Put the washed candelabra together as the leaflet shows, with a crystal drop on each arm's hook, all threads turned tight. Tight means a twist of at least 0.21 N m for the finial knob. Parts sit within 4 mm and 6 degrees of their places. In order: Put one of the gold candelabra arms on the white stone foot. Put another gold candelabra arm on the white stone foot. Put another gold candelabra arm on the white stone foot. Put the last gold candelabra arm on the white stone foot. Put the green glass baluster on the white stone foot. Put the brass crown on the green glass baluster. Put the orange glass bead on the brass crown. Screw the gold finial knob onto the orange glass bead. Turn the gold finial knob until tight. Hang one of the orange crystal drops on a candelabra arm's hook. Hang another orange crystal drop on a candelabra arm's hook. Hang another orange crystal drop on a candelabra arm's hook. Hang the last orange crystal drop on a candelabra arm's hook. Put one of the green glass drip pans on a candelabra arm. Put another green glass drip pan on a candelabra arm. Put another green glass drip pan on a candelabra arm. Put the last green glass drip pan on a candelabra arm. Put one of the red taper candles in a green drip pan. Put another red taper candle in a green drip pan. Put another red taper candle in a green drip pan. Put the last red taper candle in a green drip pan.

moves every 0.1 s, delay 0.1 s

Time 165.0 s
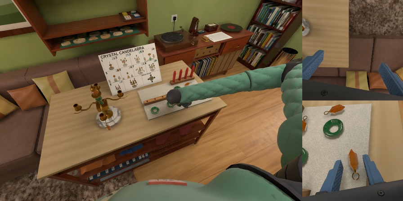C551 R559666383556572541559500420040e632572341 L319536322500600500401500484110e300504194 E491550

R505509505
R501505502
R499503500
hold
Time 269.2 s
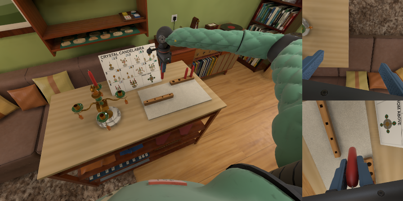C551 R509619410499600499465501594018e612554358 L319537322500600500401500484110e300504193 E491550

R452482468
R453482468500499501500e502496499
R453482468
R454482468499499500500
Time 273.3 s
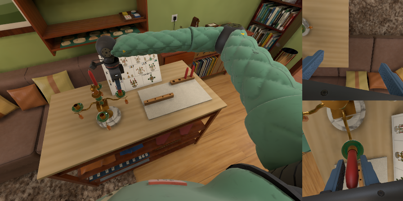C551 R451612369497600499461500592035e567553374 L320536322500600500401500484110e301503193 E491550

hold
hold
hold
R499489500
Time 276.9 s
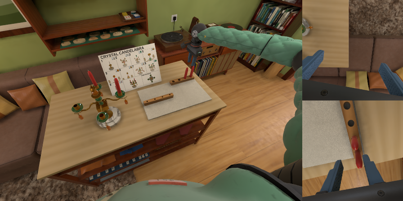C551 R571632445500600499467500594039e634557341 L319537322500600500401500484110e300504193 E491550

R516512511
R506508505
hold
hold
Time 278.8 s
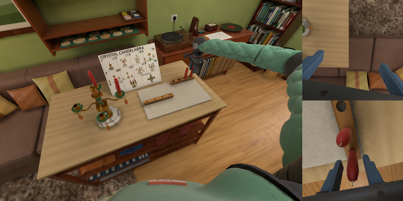C551 R576652448500600500467500594039e632565342 L319537322500600500401500484110e300504193 E491550

hold
R498500499
R498500499500500500460
hold
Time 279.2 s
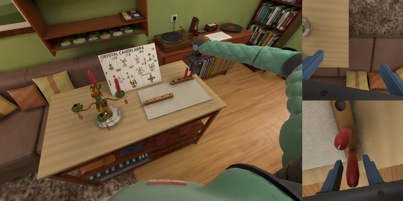C551 R576654448500600500467500594039e632566342 L319537322500600500401500484110e300504193 E491550

hold
hold
hold
hold
R498489499
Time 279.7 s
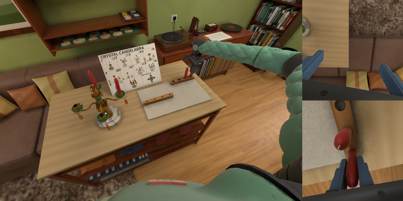C551 R576654448500600500467500594018e632566342 L319537322500600500401500484110e300504193 E491550

R498479499
R497473499e505495497
R497473496
R495473491
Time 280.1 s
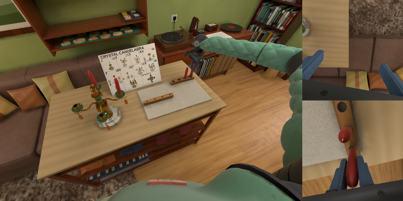C551 R576644448500600500467500594018e633561341 L319537322500600500401500484110e300504193 E491550

R493477483
R489476471
R485477460 L494498494
R480478452
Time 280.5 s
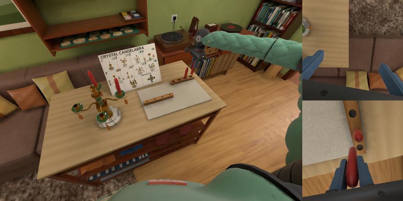C551 R573634437500600501467499594018e640557336 L319537322500600500401500484110e300504192 E491550

R477480450499499500500
R474482449
R471484450
R469485451e521497476
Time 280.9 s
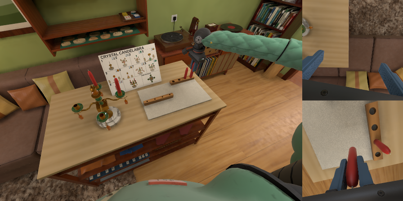C551 R565626419500600501466499594018e645556331 L318537322500600500401500484110e300504193 E491550

R468486452499499500500
R466487453
R464487453
R462487454
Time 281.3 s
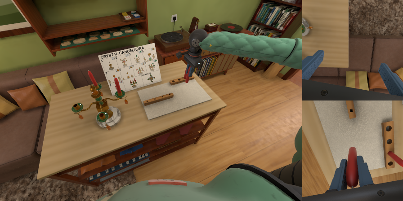C551 R550619397500600501466499594018e647553329 L318536322500600500401500484110e300504193 E491550

R461488456499499500500
R458488456e512499487
R457488457e509498490
R456489459e508499492
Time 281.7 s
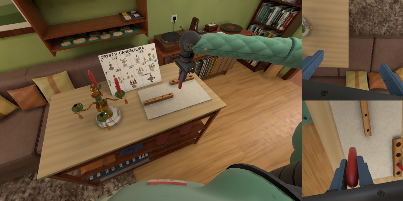C551 R537614381500600502465499594018e644553333 L318537322500600500401500484110e300504193 E491550

R455490460499499501500
R453489462
R453490464
R451491465500499500500
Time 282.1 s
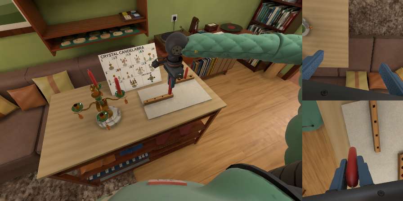C551 R517608363499600501464498593018e630551346 L319536322500600500401500484110e300503193 E491550

R451491467e497500502
R450491469e496499503
R448490470e491497505
R448492473
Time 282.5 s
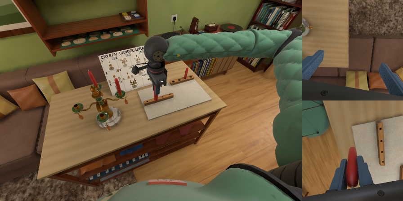C551 R496605349500600502463498593018e609550359 L319537322500600500401500484110e300504193 E491550

R447492475
R446492476500499500500
R446492478
R445493480e489498505
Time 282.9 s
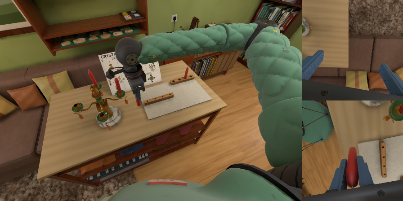C551 R475601339500600502463498593018e583548370 L319536322500600500401500484110e301503193 E491550

R445494482e489498504
R444494484500499501500e489501503
R443495486e489501502
R445497489
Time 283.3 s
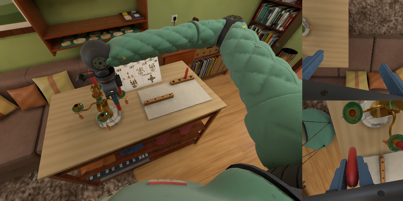C551 R452598332500600502462498592018e556546375 L319537322500600500401500484110e301503193 E491550

R452499493
R463500496
R474503498
R486503499
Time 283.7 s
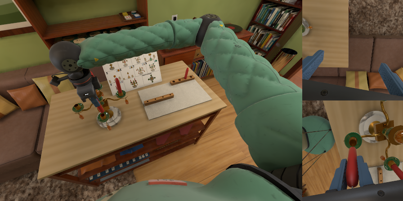C551 R436598330499600502462498592018e541546376 L320537322500600500401500484110e302503193 E491550

hold
hold
hold
hold
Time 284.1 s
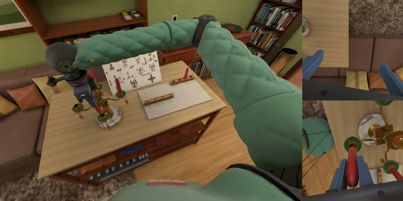C551 R435598330499600502462497592018e539547376 L320537322500600500401500484110e301503193 E491550

hold
hold
R499502501 L495499495
hold
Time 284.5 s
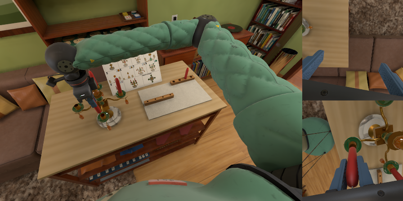C551 R435598330499600502462498592018e539547376 L320537322500600500401500484110e302503193 E491550

hold
hold
hold
R499510499
R499519499
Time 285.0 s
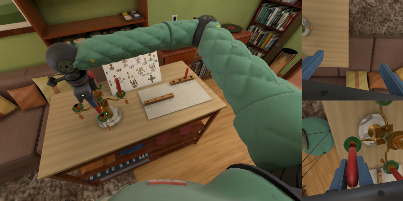C551 R435599330499600502462497592018e539547376 L320537322500600500401500484110e302503193 E491550

R500520500501500500500
R499515501
R499512501
R498510500
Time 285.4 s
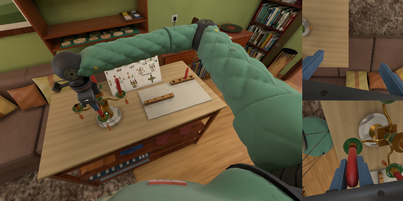C551 R435605330499600503462497592018e540551375 L320537322500600500401500484110e302503193 E491550

hold
hold
hold
R499506501
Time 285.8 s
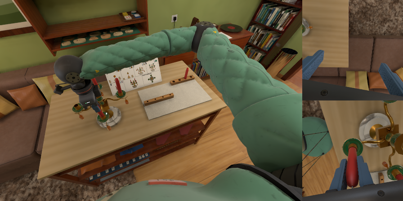C551 R435607330499600503462497592018e540552375 L320537322500600500401500484110e302503193 E491550

R499511501
R499514501
R498512501499500500517
R498507500
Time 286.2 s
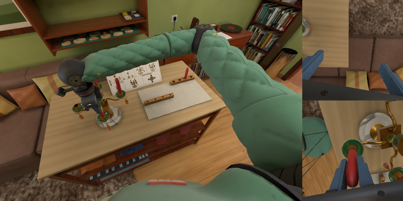C551 R435612330499600503462497592018e540555375 L320537322500600500401500484110e302503193 E491550

R498503500500500500500
hold
hold
hold
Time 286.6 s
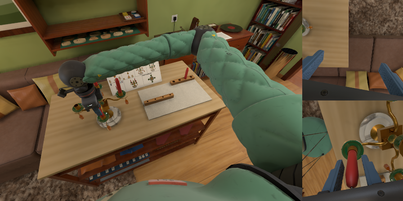C551 R435612330499600503462497592035e540555375 L320537322500600500401500484110e302503193 E491550

R499489500
R499477499
R499468499
R499467499
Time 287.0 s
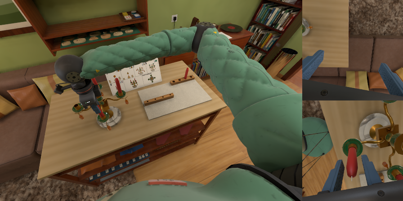C551 R435604330499600503462497592035e540550375 L320537322500600500401500484110e302503193 E491550

R499470500
R501476502
R509485509e560490499
R518494518500500500504
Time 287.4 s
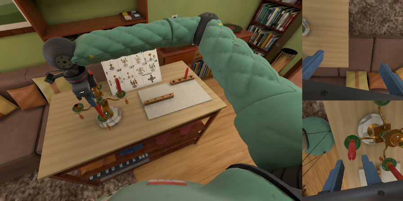C551 R437593331499600503462497592035e542543376 L320537322500600500401500484110e302503193 E491550

R529502527
R537506534499501499500
R541509537
R541511536
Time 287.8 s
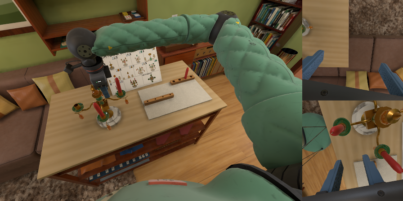C551 R450594342499600502462498593039e556543375 L320536322500600500401500484110e302503193 E491550

R540512536
R539512537
R539513537e594508473
R541514538500501499500
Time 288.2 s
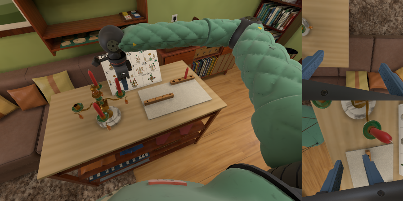C551 R469599360499600502462498593039e582547371 L319536322500600500401500484110e301503193 E491550

R541513538
R540513537499501500500
R540514537
R541515537
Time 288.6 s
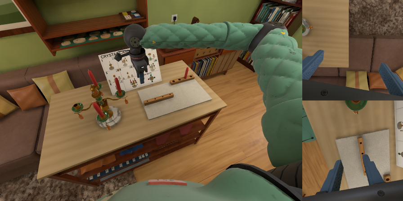C551 R484603373499600501464499593039e597549366 L319536322500600500401500484110e301503193 E491550

R540515536e570508462
R540514537500501499500
R540514538
R539515536
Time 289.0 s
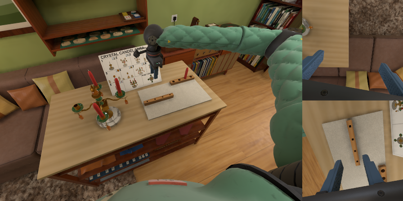C551 R502610389500600501464499593039e612552358 L319537322500600500401500484110e300504193 E491550

R540515537
R540515537500501500500
R541516537e543506468
R540515536500501499500
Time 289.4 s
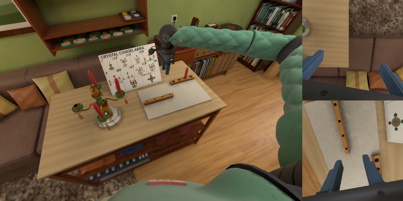C551 R521617407500600500465499594039e624554350 L319537322500600500401500484110e300504193 E491550

R539515536
R539516536
R539516536
R539516536500501500500
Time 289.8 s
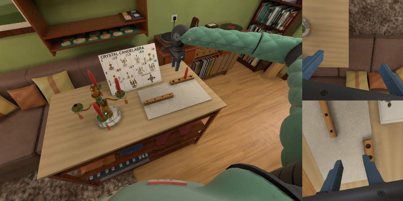C551 R537622421500600500465500594039e628555347 L319536322500600500401500484110e300504193 E491550

R539517535
R538517534e515507487
R535517532500500499500
R531515529
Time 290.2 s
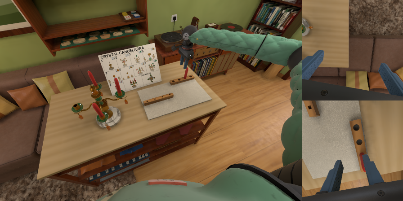C551 R554629435500600500466500594039e631557344 L319536322500600500401500484110e300504193 E491550

R522515521
R514512514
R506507506
hold
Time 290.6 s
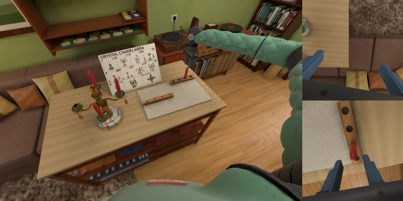C551 R563635444501600500466501594039e631559344 L319537322500600500401500484110e300504193 E491550

hold
R497501499
hold
hold
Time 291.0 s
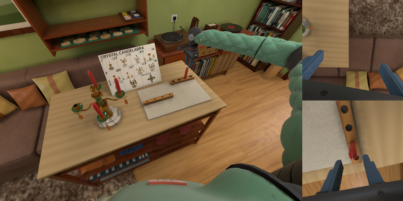C551 R564635444501600500466500594039e631559344 L319537322500600500401500484110e300504193 E491550

R497509500
R498518500
R498526499
R498528499
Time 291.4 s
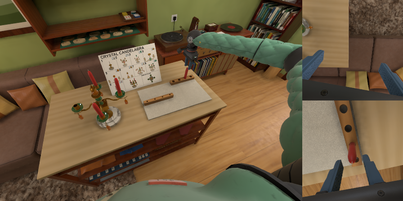C551 R564641444501600500466500594039e630561344 L319537322500600500401500484110e300504193 E491550

R498529498
R498526498
R498520499
R498515499
